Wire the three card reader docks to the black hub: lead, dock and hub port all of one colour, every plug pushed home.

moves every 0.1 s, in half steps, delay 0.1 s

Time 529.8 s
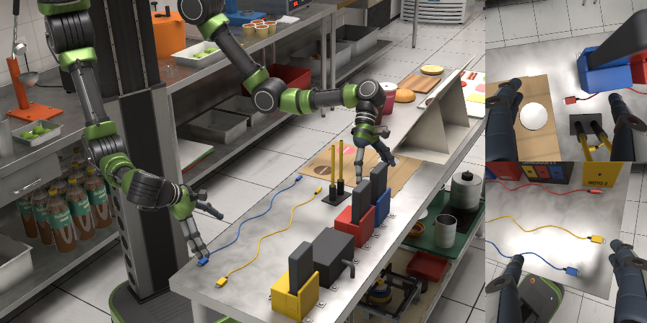C528 R469713558554584496472513405126t500425646i512574647m488574647e393680620 L591713629522594474424500435126t500575645i512426647m488426647e516672695

R497498501 L497498501
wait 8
R499500502 Lt500499500i500501500m500501500
R505500496495498504500 L500494493502508497500t500495502i500504502m500504502
R511502490489496507500 L499490483506516494500t500479506i500516505m500516505
R519502483484492511500 L501484470508528491500t500494502i500505501m500505501
R524506475479490515500 L502480462511536490500t500480504i500515503m500515503
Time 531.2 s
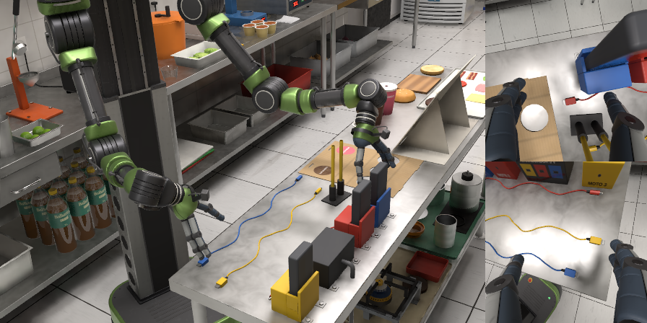C528 R470713557552585493473509404126t500425646i512574647m488574647e394680619 L591713628523594474421502439113t500564649i512434650m488434650e516671694

R530506469475486518500 L503478453512542488500t500509496i500494497m500494497
R535508465472484520500 L501474447513546487500t500495500i500504500m500504500
R536506463471480522500 L501474444514548485500t500514496i500490497m500490497
R536506463471478522500 L499474443512548484500t500509497
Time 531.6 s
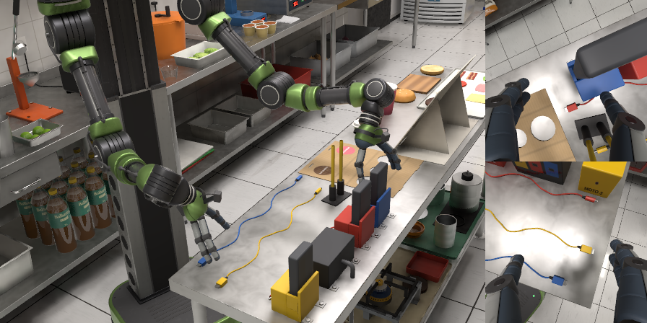C528 R475715552544589486481494402126t500425646i512574647m488574647e399676616 L592710620523594475409511459108t500562649i512437649m488437649e521665688

R531504463472474523500 L496474444512548484500i500493498m500493498
R530502465473472521500 L493476445512548484500
R527500467476470521500 L491476445512550484500
R525500470477470519500 L488478446512550484500
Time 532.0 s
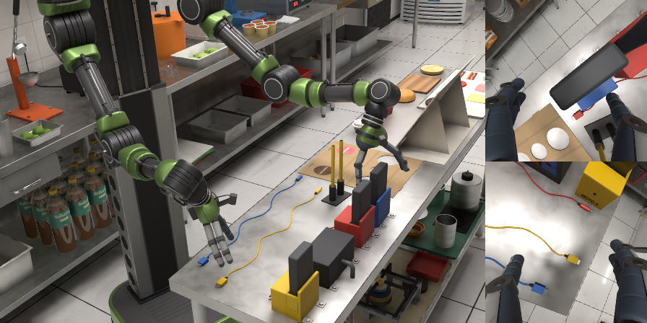C528 R480716546536591478496477403126t500425646i512574647m488574647e407670612 L592706611525594475403521485125t500572646i512430647m488430647e524656679

R521500473479468520500 L485478447512550484500
R517498475480466518500 L483478450512548484500
R512498479481466517500 L479480453512548484500
R510496483481464517500 L477480456510548483500
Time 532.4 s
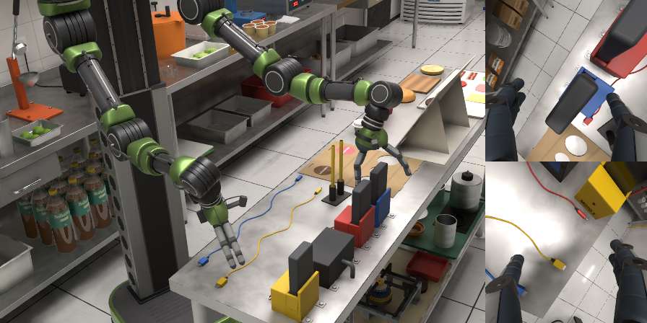C528 R484716541531591473516467407126t500425646i512574647m488574647e414664608 L591703602526593474406530513125t500572646i512430647m488430647e526648671

R506496485484464516500 L475482457510550483500
R504494486484464516500 L472484460510550483500
R503494488485464514500 L471484462510550483500
R502494489485462514500 L468488464511550486500
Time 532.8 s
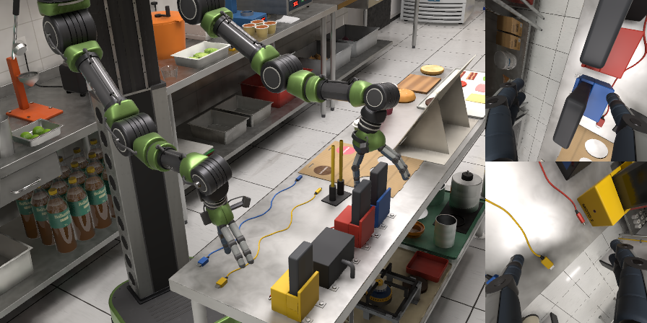C528 R485716538529591470537461416126t500425646i512574647m488574647e418659606 L587701595527592472416537540125t500572646i512430647m488430647e524642665

R499492490485462514500 L467488466511550486500
R495492492486462515500 L466488468511550486500
R492492493486462515500 L465490470509550485500
R492492493487462513500 L462490470509550485500
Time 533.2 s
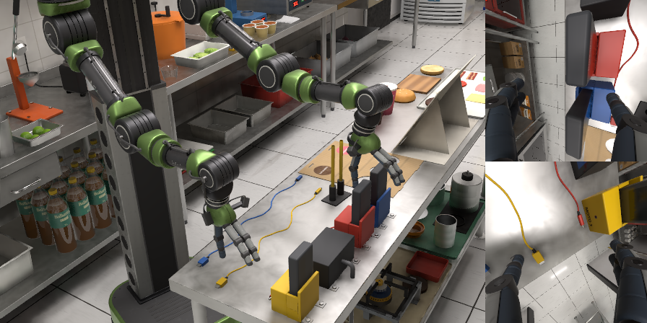C528 R485715536528591469556458429126t500425646i512574647m488574647e421657606 L583699589526592470433540563125t500572646i512430647m488430647e521640660

R491492495487460513500 L461492472509548485500
R490492497487460513500 L459494471511548486500
R489492498487460513500 L460496474511548486500
R488492497488462512500 L457496474511550486500
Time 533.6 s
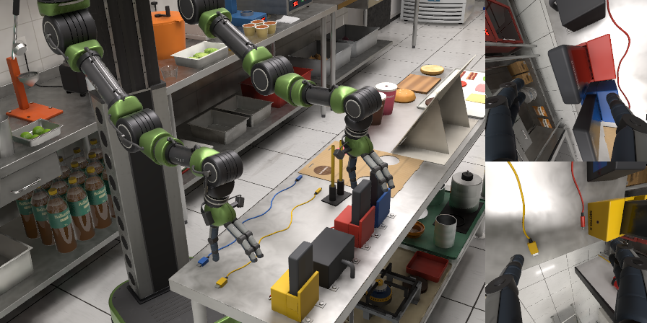C528 R484714535528591469573459446126t500425646i512574647m488574647e422656607 L577699584525591468456541580125t500572646i512430647m488430647e517641657

R487490499488462512500 L456496476509550485500
R484490500489460514500 L453496477510550483500
R482490503489460514500 L453498481512550484500
R482490503489460514500 L450500482512550484500
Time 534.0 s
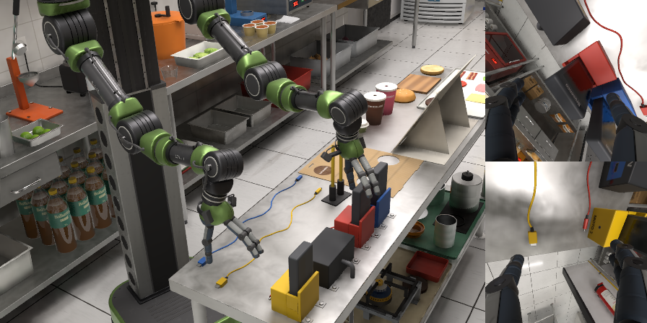C528 R483713535528591470586462466126t500425646i512574647m488574647e422658608 L571698580524591466483538591125t500572646i512430647m488430647e511644655

R481488505489462514500 L449502484511550486500
R480488507489462514500 L448504485511550486500
R479486508489462514500 L447502487511548486500
R478484510491460515500 L446504489509548485500
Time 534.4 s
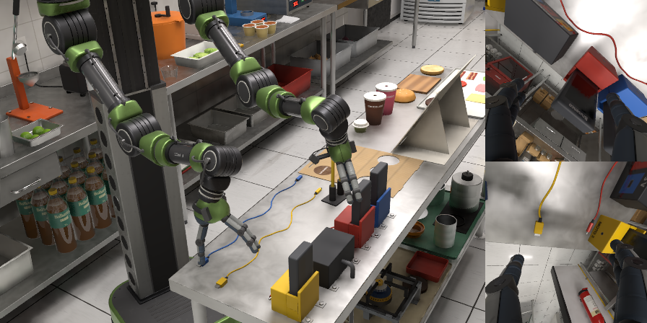C528 R480712535528591470594467487126t500425646i512574647m488574647e420662611 L563699577522591466512533594125t500572646i512430647m488430647e505649654

R477484512491460515500 L445504491509548485500
R476484513491460515500 L444504492509550485500
R473484514489462514500 L442506496512550484500
R472480516489462514500 L443506498512550484500
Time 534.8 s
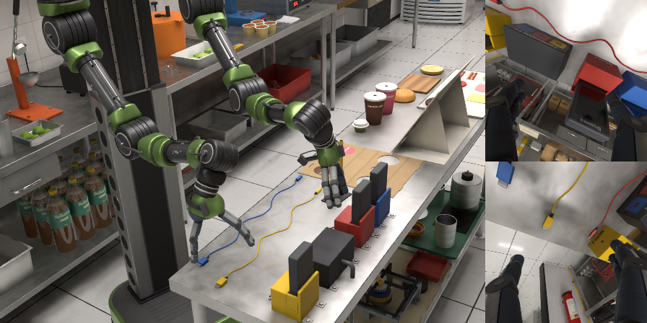C528 R477709537527592472596475510126t500425646i512574647m488574647e418666615 L554700575520591465539526589125t500572646i512430647m488430647e498656656

R471480518491462515500 L442506500510550483500
R470478519491460515500 L442506503509550485500
R469478521491460515500 L441508505509550485500
R465478523491460515500 L442508507509548485500
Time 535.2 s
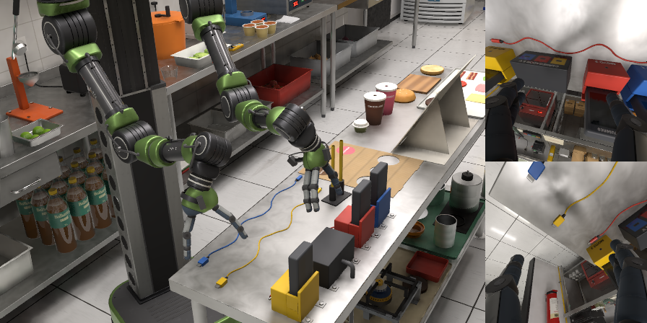C528 R472706539525593473594484531126t500425646i512574647m488574647e415671619 L546701575518592465564516576125t500572646i512430647m488430647e491663659

R464476525491462515500 L442508507509548485500
R463476527491462515500 L441508509509548485500
R463476527491462515500 L440508511509550485500
R462476529491460515500 L441508514509550485500
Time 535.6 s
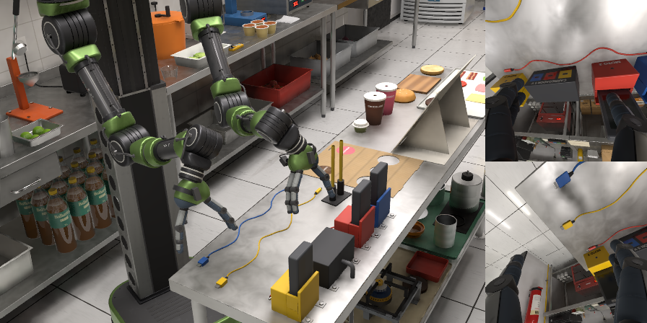C528 R467703543523594473586494551126t500425646i512574647m488574647e410676624 L536703576517592465582507556125t500572646i512430647m488430647e485669664

R460476528491460515500 L441508514509550485500
R459476529492460514500 L442508515509550485500
R460476528492460514500 L442510515509550485500
R460476528492460514500 L444510516508550484500
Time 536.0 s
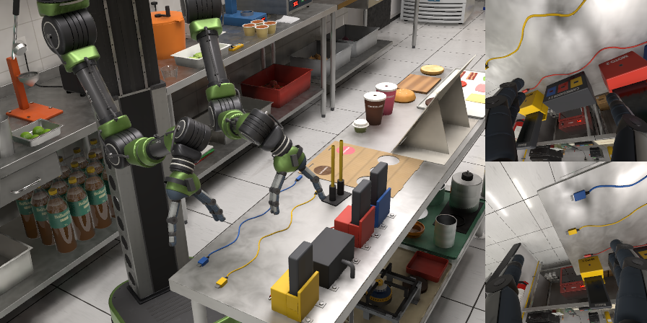C528 R461699547521594474572503569126t500425646i512574647m488574647e405680629 L527704577515593466595497532125t500572646i512430647m488430647e479675670

R462476529492460514500 L442510515508550484500
R462476529490460513500 L442510515506550485500
R462476529490460513500 L441508516506550485500
R460476528490460513500 L441508516506550485500
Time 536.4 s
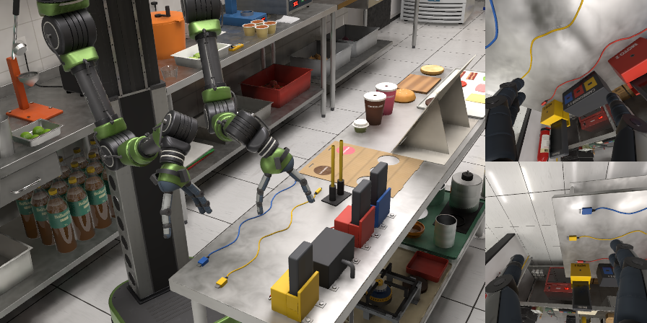C528 R455696551520594474555511583126t500425646i512574647m488574647e399684634 L518706579513593466599487505125t500572646i512430647m488430647e474681677

R460476528492460514500 L441508516506550485500
R460474528492460514500 L440510515505552487500
R462474529492460514500 L441510516505552487500
R462474529490460513500 L441510516504552486500
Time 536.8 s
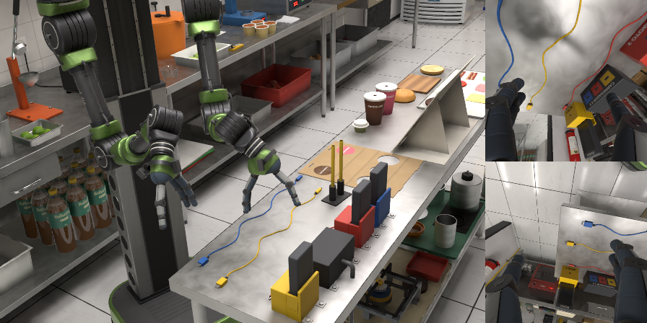C528 R448692555519595474534518592126t500425646i512574647m488574647e393687639 L509708582511593466595480477125t500572646i512430647m488430647e471685685

R462474529490460513500 L441508516504550486500
R460474528491460511500 L440508518504550486500
R460474528493460512500 L440508518504550486500
R460476528493460512500 L440510518505550487500
